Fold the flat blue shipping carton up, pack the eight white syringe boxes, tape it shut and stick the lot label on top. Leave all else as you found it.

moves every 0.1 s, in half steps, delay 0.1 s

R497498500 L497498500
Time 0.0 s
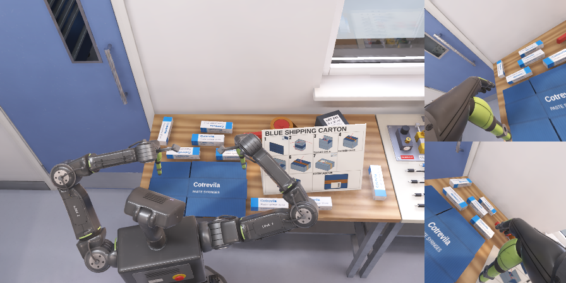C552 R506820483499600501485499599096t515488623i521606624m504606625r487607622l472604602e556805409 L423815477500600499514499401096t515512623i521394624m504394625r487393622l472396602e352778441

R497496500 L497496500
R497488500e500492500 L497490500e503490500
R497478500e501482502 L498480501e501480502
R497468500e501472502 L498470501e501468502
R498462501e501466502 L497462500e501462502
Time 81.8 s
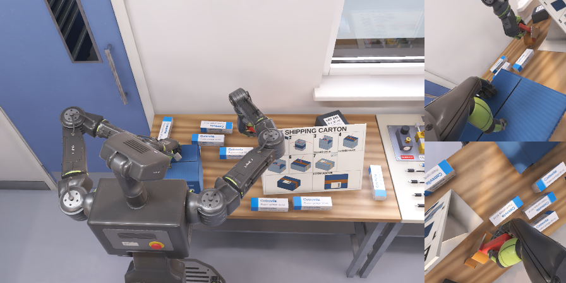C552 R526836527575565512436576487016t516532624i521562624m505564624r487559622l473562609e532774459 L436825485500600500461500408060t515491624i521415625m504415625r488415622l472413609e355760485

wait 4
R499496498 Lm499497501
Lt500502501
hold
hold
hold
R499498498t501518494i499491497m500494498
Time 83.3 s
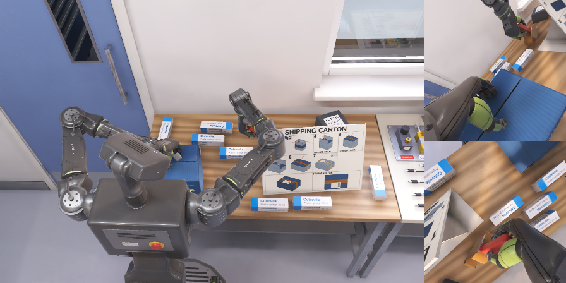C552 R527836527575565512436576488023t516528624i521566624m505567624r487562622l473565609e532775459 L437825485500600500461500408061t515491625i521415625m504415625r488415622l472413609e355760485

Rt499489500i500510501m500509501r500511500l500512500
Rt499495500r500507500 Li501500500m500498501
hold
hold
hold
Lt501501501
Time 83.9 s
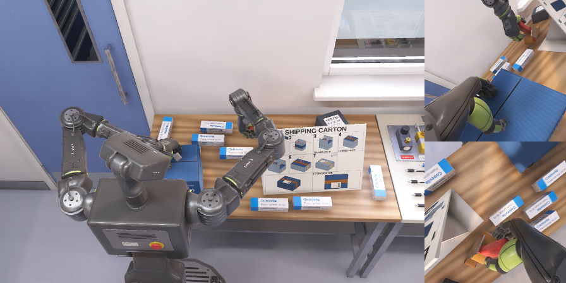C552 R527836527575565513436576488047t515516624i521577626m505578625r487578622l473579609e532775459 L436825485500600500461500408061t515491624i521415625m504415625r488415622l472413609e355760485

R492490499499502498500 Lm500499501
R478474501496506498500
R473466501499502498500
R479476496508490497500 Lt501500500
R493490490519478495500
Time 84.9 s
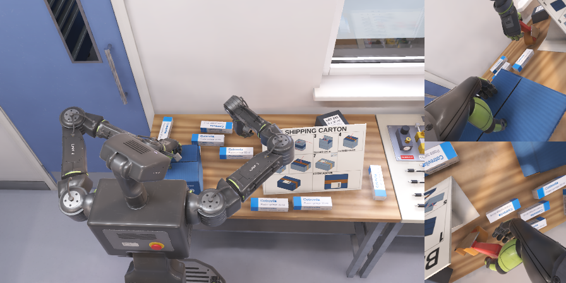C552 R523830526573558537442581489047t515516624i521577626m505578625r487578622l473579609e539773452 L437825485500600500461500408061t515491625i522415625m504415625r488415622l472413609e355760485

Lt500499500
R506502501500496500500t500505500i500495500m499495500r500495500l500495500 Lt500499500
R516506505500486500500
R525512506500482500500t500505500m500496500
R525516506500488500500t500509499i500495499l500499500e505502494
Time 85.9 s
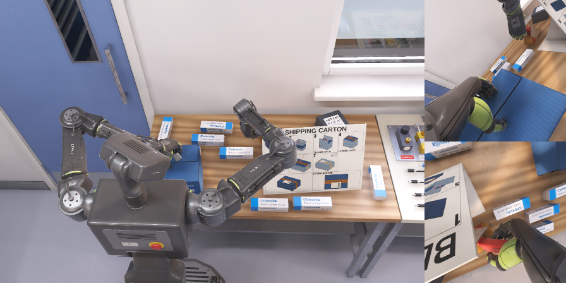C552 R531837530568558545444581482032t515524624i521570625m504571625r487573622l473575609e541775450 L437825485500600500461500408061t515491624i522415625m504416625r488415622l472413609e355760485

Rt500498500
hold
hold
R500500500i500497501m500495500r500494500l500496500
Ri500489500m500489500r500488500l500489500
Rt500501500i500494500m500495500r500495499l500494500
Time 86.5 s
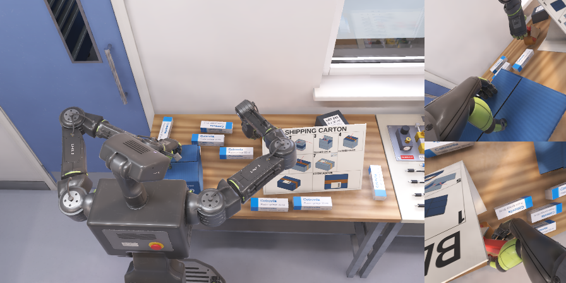C552 R532839530568558545443580482035t515521624i521571626m504569626r487570622l473572609e541776449 L436825485500600500461500408061t515491624i522415625m504415625r488415622l472413609e355760485

Rt500511498i500499499m500501499l500498500 Lm499499500
Rt502528492i499493496m500499497
Rt504540483i499484493m500493496
Rt504534484i499482493m500492497 Lt500498500
Rt504535483i499479493m501490497r500496500l500497500 Li499500500
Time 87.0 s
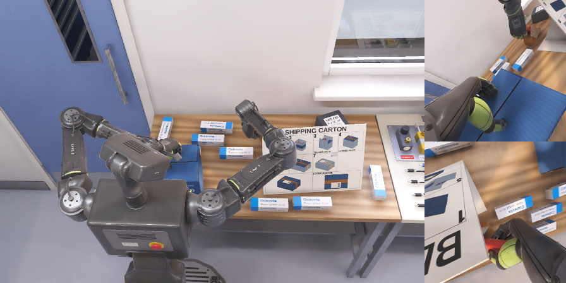C552 R532838530568558545444581482017t516533622i521565624m504565623r487567621l472568609e541776450 L437825485500600500460500408061t515491624i521415625m504415625r488415622l472413609e355760485

Rt504535483i499478492m501490497l500496500
R499484498m501489497r500496500 Lm500500501
R500464500500500503500t504536482
R507446502499500508500t503531485i501479492m500490496 Li500501501
R515436503497500512500t503534482i501476491m500488495
R526432508495500516500
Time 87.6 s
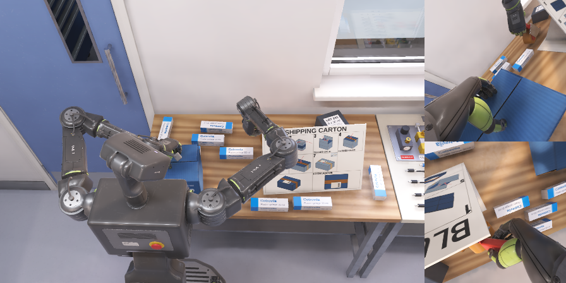C552 R533833531566560544441578481017t516534623i520566625m504565625r487562621l472564609e541774449 L437825485500600500460500408061t515491624i521415625m504416625r488415622l472413609e355760485

R533430510494500522500 Li500500499
R537430512493500523500
R537428512493502523500 Lt501497500i501500499
R537426512491502524500 Lm501500500
R536430511493500523500
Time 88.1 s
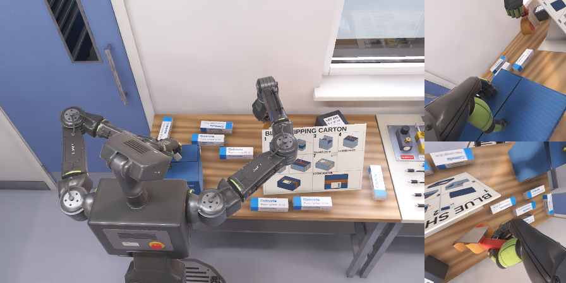C552 R542816533552576540426563477017t516534623i521566625m504565624r487562621l472564609e540769450 L437825485500600500461500408060t515491624i521416625m504415625r488415622l472413609e355760485

R521454504497500515500
hold
Lt500497500
hold
hold
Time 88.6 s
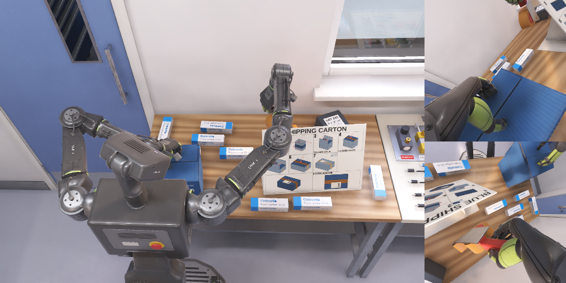C552 R547807535542583537419552475017t516534623i521566625m504565624r487562621l472564609e535765455 L436825485500600500461500408060t515491624i522416625m504415625r488415622l472413609e355760485

Lm500501501
hold
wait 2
R470472490500504510500e500486500 Lm499501500
R443446485499510521500e499478496 Lt500497500
R434434482498512527500e498480497
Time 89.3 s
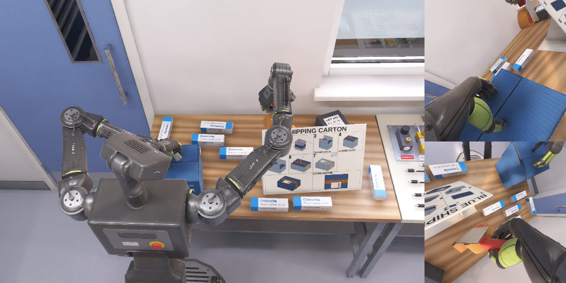C552 R543804534539585536416548476017t516534623i521566625m504565624r487562621l472564609e536764454 L437825485500600500461500408060t515491624i522416625m504416625r488415622l472413609e355760485

R435438481498512527500e499486498
R437438483498510527500e498488497
R437440483498510527500e499488498
R437438483499512528500e502490496 Lm500501501
R437438483499512528500e502490496
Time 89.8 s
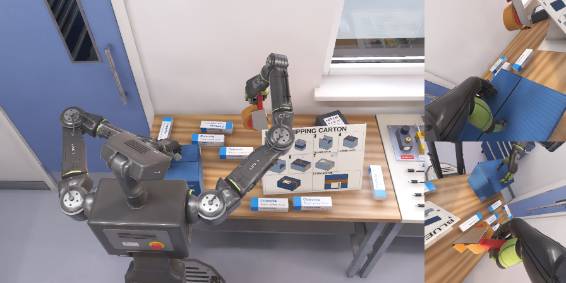C552 R526788530519593531404525485017t516534623i522565625m504565624r487562621l472564609e536760452 L437825485500600500460500408060t515491624i522416625m504415625r488415622l472413609e355760485

R437440483498510527500e501492494
R437440483498510527500e500494497 Lm501501500
R437440483498512527500t502534483i499478492e502494496 Lt500497501
R437442483499512528500e505496494
R438440482499512528500e505496494 Lm500502500
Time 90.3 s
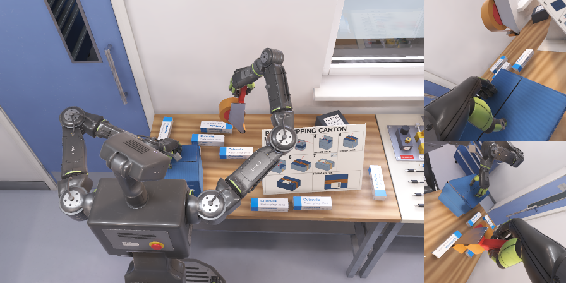C552 R508773525499596528400500496017t515533623i522565625m504565625r487562621l472564609e538758450 L436825485500600500461500408060t515491625i522416625m504415625r488415622l472413609e355760485

R444444482498510527500t504533483i498480492e504498495
R463464488498506517500t504532485i498481493e500500500
hold
R496496498t504530486i498482493m501489495 Lt500498499
R498496497501500502500i498483493
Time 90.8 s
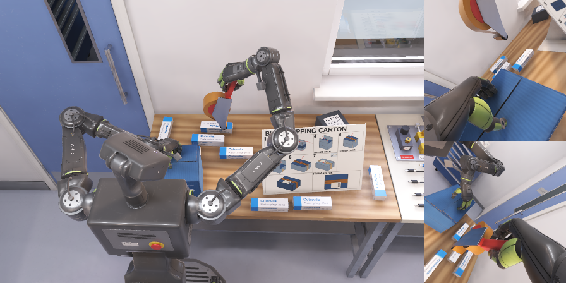C552 R498764523486595527401485502017t514533623i523564625m504565625r487562621l472564609e539757449 L436825485500600500461500408060t515490625i522416625m504415625r488415622l472413609e355760485

Rt504529487i498483494
R498496497
Rt505530486 Lm500502501
L498506497 B499500500
L498506501 B498500500
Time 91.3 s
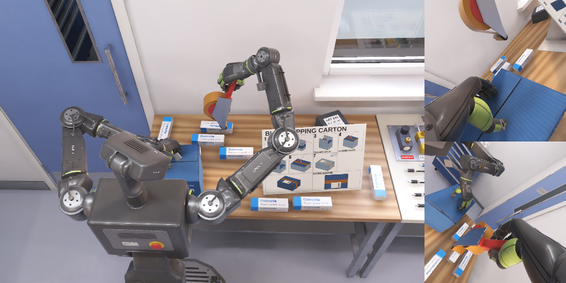C552 R498765523486595527401485502017t515533623i522564625m505565624r487562621l472564609e539758448 L437825485500600500461500408060t515491624i522416625m504416625r488415622l472413609e355760485

L498504504 B496501500
L498504507 B494501500
R496494495500500503500 L498504511t500496500 B492501500
L500504513 B490501500
R498494497501500502500 L501506517m500500501 B489502500
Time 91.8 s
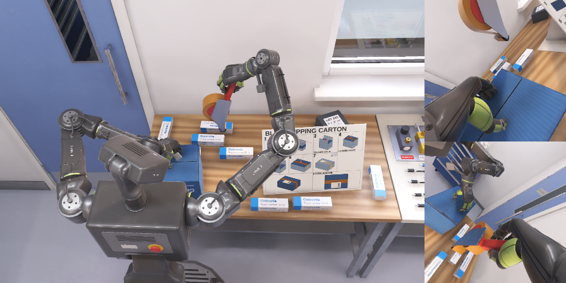C552 R498765520485595527401484502017t515533623i522564625m505565624r487562621l472564609e539758446 L437825485500600500461500408060t515491624i522416625m504417626r488415622l472413609e354760483

L502506519m500500501 B488502500
L503506523m501500500 B487502500
L502506526m500500499 B485501500
L502504526e500500500 B485502500
L505504526t500497501 B485502500
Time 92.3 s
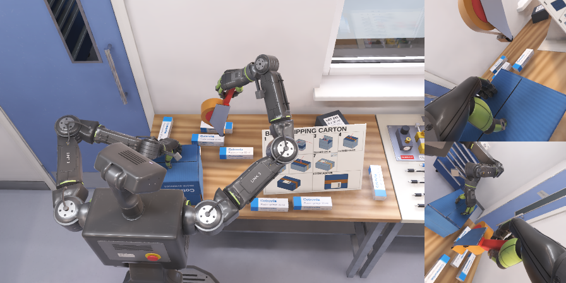C552 R496764513485595527401484502017t515533623i522564625m505565624r487562621l472564609e537758439 L436825485500600500461500408060t515491624i522416625m504416625r488415622l472413609e353761476

L503504528i499500501 B484502500
Rt506530486i499482493m499489495 L503504528m500500501 B484502500
L503506528t500497500 B484502500
L503506528 B484502500
L503506528t500498500 B484502500
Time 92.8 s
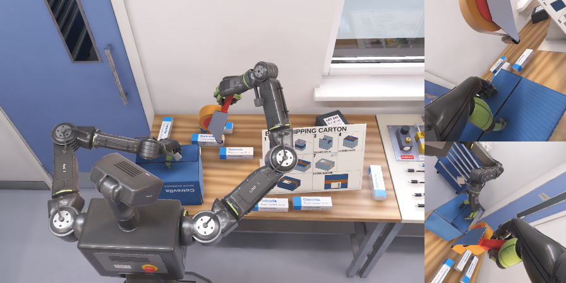C552 R494764504485595527401484502017t516532623i522564625m504564624r487562621l472564609e535758431 L437825485500600500460500408059t515490625i521416626m504416625r488415622l472413609e351761467

L504506525 B486502500
L503506523t501499500 B487502500
L501506522 B487502500
L502506519 B489501500
L501506514t501499499e508498501 B490501500
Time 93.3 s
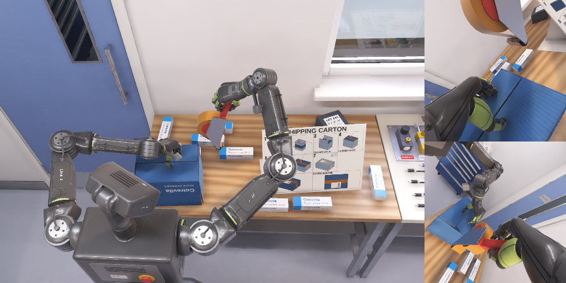C552 R493764496485595527401484502017t516532623i522564625m504564624r487562621l472564609e533758423 L436825485500600500460500408059t515490625i521415626m504416625r488415622l472413609e351763460

L501506512t501500499i500501499 B492501500
R498496497 L500504510 B493501500
L499504506 B495501500
L498504501 B497501500
hold
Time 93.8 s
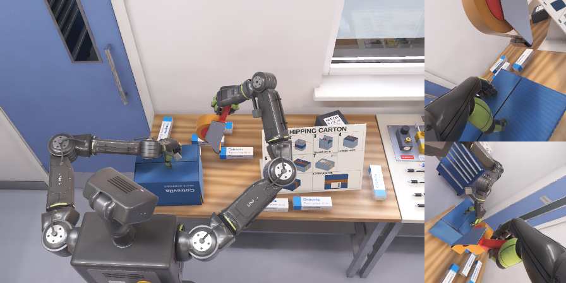C552 R492765493485595527401484502017t516532623i522564625m504564624r487562621l472564609e533758419 L436825485500600500460500408059t515490624i521416625m504415625r488415622l472413609e351762456

L498506497t501500501i500499501
hold
hold
hold
R496494498 L498502497500500500500
R489494506 L499506498
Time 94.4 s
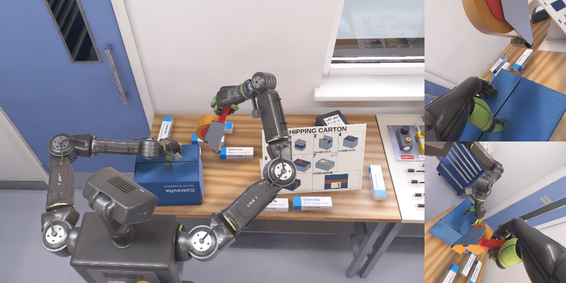C552 R492765493485595527401484502017t516532623i522564625m504564624r487562621l472564609e533758418 L436825485500600500460500408059t515490624i521416626m504416625r488415622l472413609e351762456

R460496523501498502500 L498510497m499499500
R429498539500498503500 L498514497t500499500i501499499
R414500548500500503500t503531485i498482493 L498518497m500498500
R414500548501500504500 L496518495
R414498545e443490544
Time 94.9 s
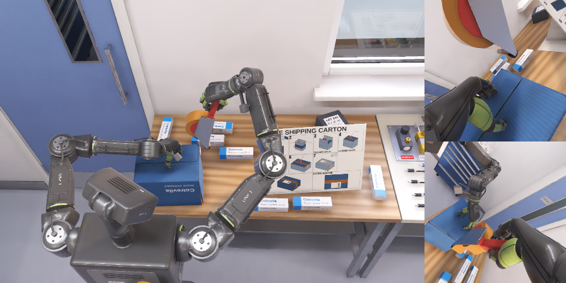C552 R479765500484595527401483501017t516532623i522564625m504564624r487562621l472564609e525757427 L437825485501600501460501408060t515491624i521416625m504417625r488415622l472413609e351763456

R413498541501500504500e440488540 Lm500497501
R409496532e443490534 Li499500501
R403496521502502503500
R396496509 L496514495m500497501
R393496501
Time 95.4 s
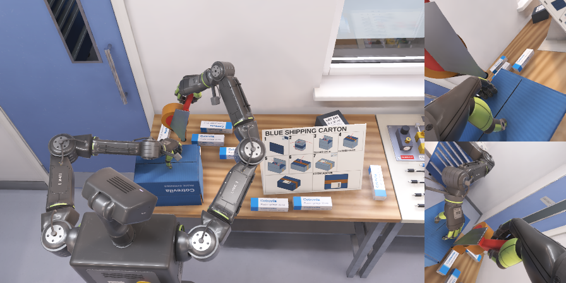C552 R455765511482595527402481501017t515532623i521564625m503564624r487562621l472564609e510754437 L437826485501600500461500408060t515491624i521415625m504416625r488415622l472413609e351763456

R393496498500500503500e449492522 Lm500497501
R394496500e445490517
R393496498502500503500e440492520 Lt501498500
R393496498e433496521 Li500501499
R396494499e426492519
